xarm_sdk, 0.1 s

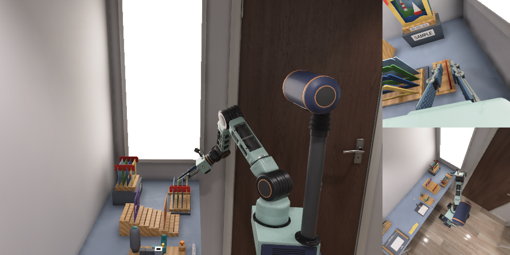R 450 -471 68, 79 6 -61, 7 -100 0, 24. Base. Camera 259 1279 850, 8 -96 -27, -100 -8 1
arm.set_servo_cartesian([449.6, -470.9, 68.4, 180.0, -52.3, 4.2])
arm.set_gripper_position(148)
base.move(0.0, 0.0, 0.0)

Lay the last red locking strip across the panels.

arm.set_servo_cartesian([449.4, -469.9, 62.4, 179.9, -52.3, 4.2])
base.move(0.0, -0.1, 0.0)
